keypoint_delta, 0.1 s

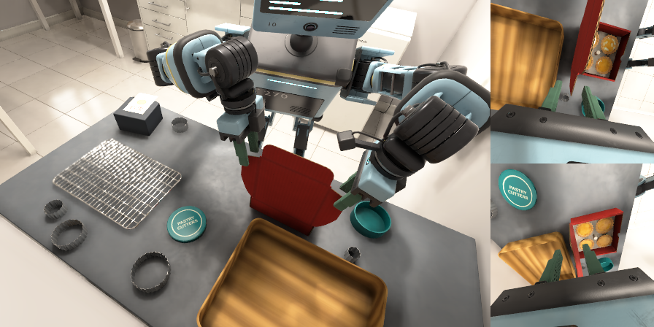R 33 412 394, 21 97 -12, 48 1 88, 40. L 228 412 287, -21 97 12, 48 -1 88, 39. Base. Camera 628, 4 75 66, 100 -6 0

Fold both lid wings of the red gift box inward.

R503515498513499526486499474 L498515503485501474513500524 B500500500
